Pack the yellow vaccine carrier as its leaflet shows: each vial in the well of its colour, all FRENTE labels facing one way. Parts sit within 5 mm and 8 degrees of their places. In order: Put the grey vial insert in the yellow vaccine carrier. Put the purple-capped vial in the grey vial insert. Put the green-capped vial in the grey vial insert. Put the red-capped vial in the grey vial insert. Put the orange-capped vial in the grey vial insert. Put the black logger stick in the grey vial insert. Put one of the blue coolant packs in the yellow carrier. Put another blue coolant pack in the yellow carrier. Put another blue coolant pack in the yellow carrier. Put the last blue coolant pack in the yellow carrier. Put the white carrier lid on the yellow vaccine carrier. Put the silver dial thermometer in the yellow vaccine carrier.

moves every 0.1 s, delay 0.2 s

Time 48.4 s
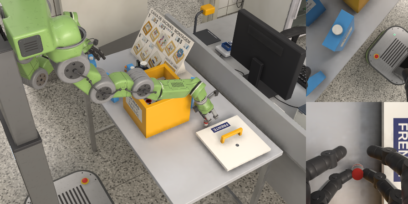C543 R572821575537591521550500413025t518480646i518521646m482514649r482487648e487731529 L430778619537592485464499407126t518574647i518426647m482426647r482574647e371755569

R498458493500503500500
R497451487500507500500
R496449482500512500500
R496450477500515500500
R496451473500516500500
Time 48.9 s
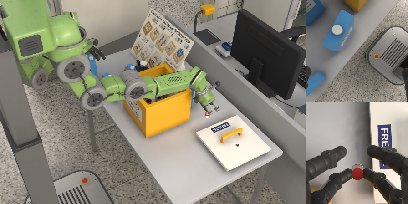C543 R571802571538591518544500410025t518480646i518521646m482514649r482487648e481730526 L430778619537592485464499407126t518574647i518426647m482426647r482574647e371755569

R495454469500516501500e489492489
R495455467500516501500e491491489
R495456465499516501500e492489490
R495458464499515501500e494488491
R495461466499513501500
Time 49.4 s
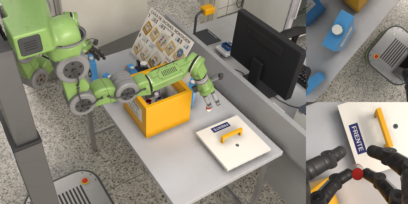C543 R569778556542590508518501402025t518480646i518521646m482514649r482487648e473726520 L430778619537592485464499407126t518574647i518426647m482426647r482574647e371754569

R495464468500510500500
R496471476500506500500
R497480483499504501500
R498490492499502501500
hold
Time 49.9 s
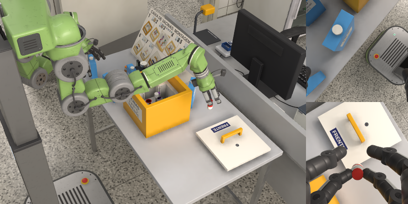C543 R567761541543590501501501400025t518480646i518521646m482514649r482487648e469721514 L430778619537592485464499407126t518574647i518426647m482426647r482574647e371754569

hold
hold
R499499499
hold
hold
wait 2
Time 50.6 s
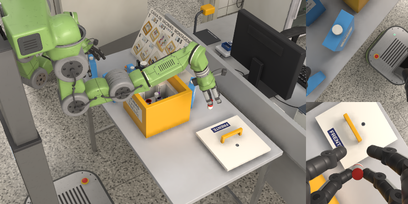C543 R566759540542591500499500400025t518480646i518521646m482514649r482487648e469720514 L430778619537592485464499407126t518574647i518426647m482426647r482574647e371754569

R499499500
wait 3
B499505500
B497514500
B495524500
B494533500
B492542500
B491550500
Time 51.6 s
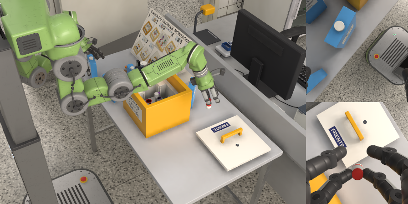C543 R564760542542591500499501400025t518480646i518521646m482514649r482487648e466720518 L428778621536592485464499407126t518574647i518426647m482426647r482574647e368754573

B489556500
B489561500
B488564500
B488567500
B487567500
